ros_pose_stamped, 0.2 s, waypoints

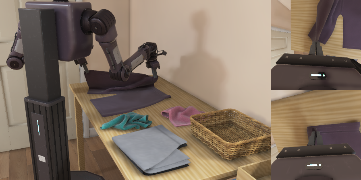R 620 -259 102, 30 -4 -95, -64 -75 -17, 5. L 356 100 151, 44 -6 -90, -62 -74 -26, 2. Base. Camera -1036 -991 623, 83 44 -33, 47 -88 1
right_pose: {position: {x: 0.6199, y: -0.2588, z: 0.1018}, orientation: {x: -0.924, y: 0.351, z: -0.150, w: 0.038}}
right_gripper: {position: 0.0049}
left_pose: {position: {x: 0.3559, y: 0.1003, z: 0.1509}, orientation: {x: -0.906, y: 0.358, z: -0.221, w: 0.056}}
left_gripper: {position: 0.0023}
base: {forward: 0.0000, left: 0.0000, turn_left: 0.000}

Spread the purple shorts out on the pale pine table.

right_pose: {position: {x: 0.6205, y: -0.2586, z: 0.1018}, orientation: {x: -0.924, y: 0.350, z: -0.151, w: 0.031}}
right_gripper: {position: 0.0041}
left_pose: {position: {x: 0.3563, y: 0.1013, z: 0.1507}, orientation: {x: -0.908, y: 0.356, z: -0.216, w: 0.052}}
left_gripper: {position: 0.0003}
base: {forward: -0.0325, left: -0.0394, turn_left: 0.002}
